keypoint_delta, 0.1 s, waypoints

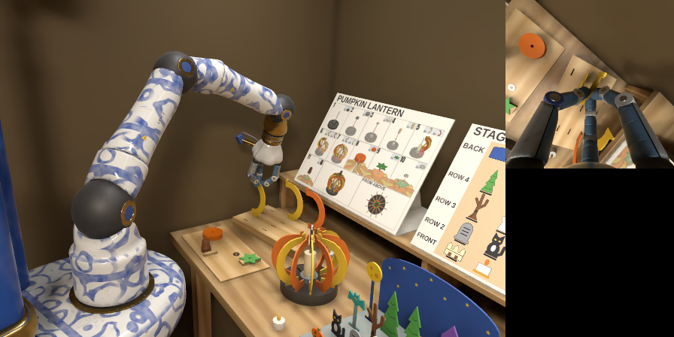R 22 471 1237, -22 94 26, 77 0 64, 0, tips 0 -8 146, 5 5 144, -5 5 144. Base. Camera 616, 0 33 95, 100 -1 0

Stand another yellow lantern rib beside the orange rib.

R502476497477500480520501517t500525482i474481475m528482475 B500500500
